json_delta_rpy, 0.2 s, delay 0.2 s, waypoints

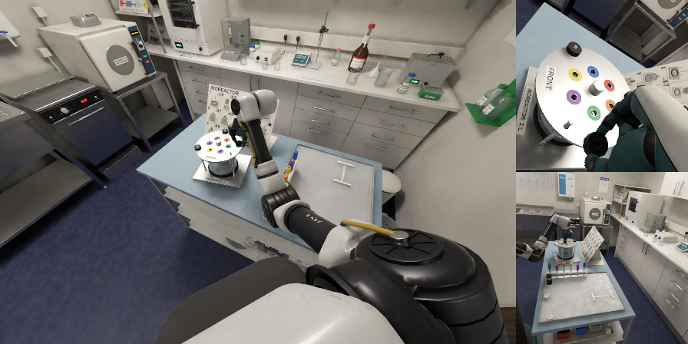R 589 -195 225, -1 0 -100, 89 46 -1, 13, tips 15 27 124, 15 65 125, 6 45 63, -10 43 56, -22 42 51. Base. Head -25 50. Camera 63 -36 688, 58 -27 -77, -42 -91 0

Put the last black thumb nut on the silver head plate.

{"arm": {"position": {"x": 0.4, "y": -0.9, "z": 0.0}, "rotation": {"roll": 0.0, "pitch": -0.2, "yaw": 0.5}, "grip": 0.00, "thumb": {"thumb_x": 1.2, "thumb_y": 11.3, "thumb_z": -3.2}, "index": {"index_x": 2.3, "index_y": -10.8, "index_z": -2.9}, "middle": {"middle_x": 0.0, "middle_y": 0.0, "middle_z": -0.1}, "ring": {"ring_x": -0.1, "ring_y": 0.2, "ring_z": -0.2}, "little": {"little_x": 0.9, "little_y": -1.4, "little_z": 0.5}}, "base": {"forward": 0.0, "left": 0.0, "turn_left": 3.3}, "head": {"pan": 0.1, "tilt": 0.0}}
